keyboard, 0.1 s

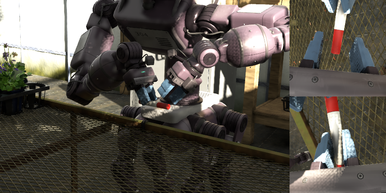R 21 400 1511, 38 80 -46, -77 0 -64, 17. L 83 371 1466, -63 77 8, 69 51 52, 46. Camera 1157, 1 25 97, 100 -2 0

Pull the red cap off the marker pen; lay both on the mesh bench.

R> x17 L> a3 f5 s1 x10
